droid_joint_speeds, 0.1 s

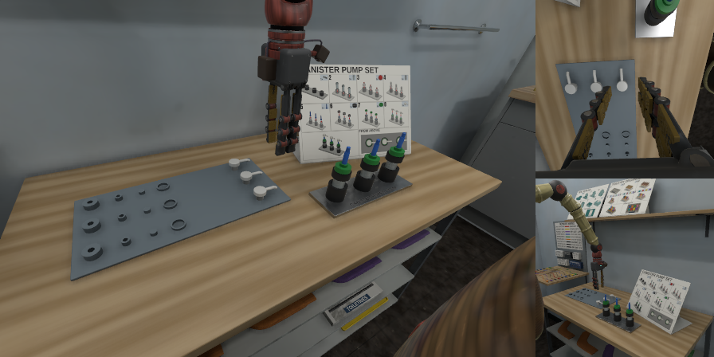R joints -2 28 38 85 -1 28 -99, 598 15 167, 0 -1 -100, -98 -21 0, 46. Torso joints 409. Base. Camera 156 201 397, 76 -29 -57, -32 -95 6

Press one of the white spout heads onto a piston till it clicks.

[-0.16, 0.39, 0.07, -0.24, 0.00, -0.21, 0.15, 0.65, 0.000, 0.000, 0.000, 0.00]
